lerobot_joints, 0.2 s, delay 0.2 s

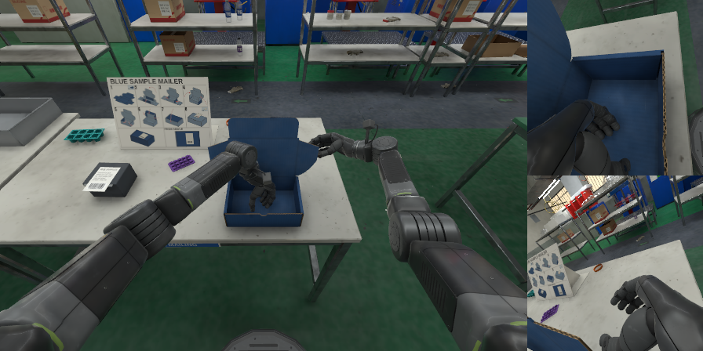R joints 53 14 -3 33 78 -63 -5, 676 -177 947, -3 91 -42, 100 0 -6, 46, tips 15 17 124, 21 77 125, 4 78 125, -13 78 122, -28 80 109. L joints 57 5 -58 52 60 -76 -14, 519 11 826, -34 20 -92, -54 76 36, 43, tips 15 -17 124, 21 -76 125, 4 -74 124, -12 -75 121, -28 -80 109. Torso joints 354. Base. Head 0 46. Camera 78 -1 1446, 69 0 -73, 0 -100 0
{"right_j1.pos": 53.4, "right_j2.pos": 14.2, "right_j3.pos": -2.9, "right_j4.pos": 33.4, "right_j5.pos": 77.8, "right_j6.pos": -62.6, "right_j7.pos": -4.5, "right_grip.pos": 48, "right_thumb_x.pos": 14.7, "right_thumb_y.pos": 16.6, "right_thumb_z.pos": 123.8, "right_index_x.pos": 21.0, "right_index_y.pos": 77.3, "right_index_z.pos": 125.1, "right_middle_x.pos": 3.5, "right_middle_y.pos": 77.6, "right_middle_z.pos": 125.1, "right_ring_x.pos": -12.9, "right_ring_y.pos": 77.7, "right_ring_z.pos": 121.6, "right_little_x.pos": -28.0, "right_little_y.pos": 79.7, "right_little_z.pos": 109.4, "left_j1.pos": 57.0, "left_j2.pos": 5.3, "left_j3.pos": -58.4, "left_j4.pos": 52.5, "left_j5.pos": 59.7, "left_j6.pos": -75.6, "left_j7.pos": -13.7, "left_grip.pos": 45, "left_thumb_x.pos": 14.5, "left_thumb_y.pos": -16.8, "left_thumb_z.pos": 123.9, "left_index_x.pos": 20.9, "left_index_y.pos": -75.7, "left_index_z.pos": 124.9, "left_middle_x.pos": 4.0, "left_middle_y.pos": -74.0, "left_middle_z.pos": 124.1, "left_ring_x.pos": -12.3, "left_ring_y.pos": -74.9, "left_ring_z.pos": 120.6, "left_little_x.pos": -27.6, "left_little_y.pos": -79.5, "left_little_z.pos": 109.3, "t1.pos": 353.6, "forward.pos": 0.0, "left.pos": 0.0, "turn_left.pos": 0.0, "pan.pos": -0.1, "tilt.pos": 46.0}

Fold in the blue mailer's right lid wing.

{"right_j1.pos": 38.9, "right_j2.pos": 14.9, "right_j3.pos": -2.8, "right_j4.pos": 58.9, "right_j5.pos": 75.9, "right_j6.pos": -61.2, "right_j7.pos": 5.7, "right_grip.pos": 48, "right_thumb_x.pos": 14.8, "right_thumb_y.pos": 16.4, "right_thumb_z.pos": 123.8, "right_index_x.pos": 20.9, "right_index_y.pos": 77.4, "right_index_z.pos": 125.1, "right_middle_x.pos": 3.6, "right_middle_y.pos": 77.7, "right_middle_z.pos": 125.1, "right_ring_x.pos": -12.9, "right_ring_y.pos": 77.9, "right_ring_z.pos": 121.7, "right_little_x.pos": -27.9, "right_little_y.pos": 79.9, "right_little_z.pos": 109.3, "left_j1.pos": 56.7, "left_j2.pos": 5.0, "left_j3.pos": -58.6, "left_j4.pos": 51.3, "left_j5.pos": 59.9, "left_j6.pos": -75.8, "left_j7.pos": -14.2, "left_grip.pos": 50, "left_thumb_x.pos": 14.7, "left_thumb_y.pos": -17.2, "left_thumb_z.pos": 123.9, "left_index_x.pos": 20.9, "left_index_y.pos": -78.6, "left_index_z.pos": 125.9, "left_middle_x.pos": 4.0, "left_middle_y.pos": -81.1, "left_middle_z.pos": 126.2, "left_ring_x.pos": -12.3, "left_ring_y.pos": -81.0, "left_ring_z.pos": 122.8, "left_little_x.pos": -27.7, "left_little_y.pos": -79.0, "left_little_z.pos": 109.2, "t1.pos": 353.2, "forward.pos": 0.0, "left.pos": 0.0, "turn_left.pos": 0.0, "pan.pos": -0.1, "tilt.pos": 46.0}
